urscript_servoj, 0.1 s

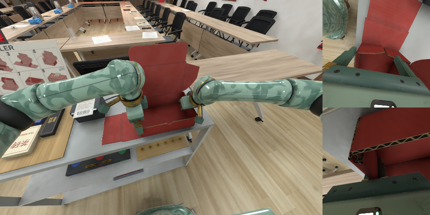R joints 99 49 -96 119 80 -85 96, 558 -184 28, 45 6 -89, -11 99 1, 9. L joints 96 21 -79 110 122 -127 50, 483 51 80, 12 3 -99, 98 16 12, 110. Torso joints 187. Base. Head -8 48. Camera 215 -10 436, 66 -9 -75, -13 -99 0
servoj([1.7326, 0.8466, -1.6721, 2.0744, 1.4016, -1.4905, 1.6683]) # right
rq_move(235) # right
servoj([1.6755, 0.3684, -1.3703, 1.9191, 2.1278, -2.2157, 0.8774]) # left
rq_move(0) # left
set_torso([0.187])
set_base([0.000, 0.000, 0.0000])
set_head([-0.1329, 0.8433])

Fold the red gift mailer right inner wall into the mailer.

servoj([1.7206, 0.8580, -1.6682, 2.0784, 1.3757, -1.4659, 1.6532]) # right
rq_move(255) # right
servoj([1.6731, 0.3673, -1.3702, 1.9154, 2.1277, -2.2153, 0.8743]) # left
set_base([0.000, 0.000, 0.0006])
